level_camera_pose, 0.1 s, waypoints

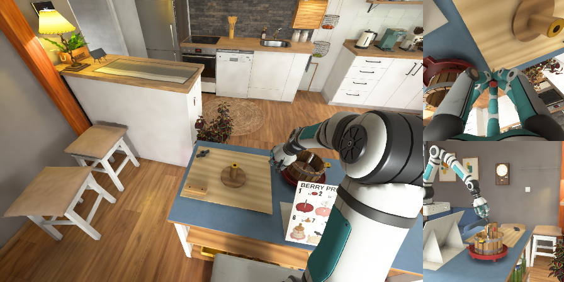R 323 662 548, -5 94 33, -5 -34 94, 10, tips 0 -13 145, 12 -4 145, 8 10 146, -7 10 145, -12 -4 146. Base. Camera 877, 0 69 73, 100 0 0
R581666387495594533495466594010t500500500i500500500m500500500r500500500l500500500 B500500500

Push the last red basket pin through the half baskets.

R594664388496596527505473596000t500516489i478507485m486481484r512482486l523507483
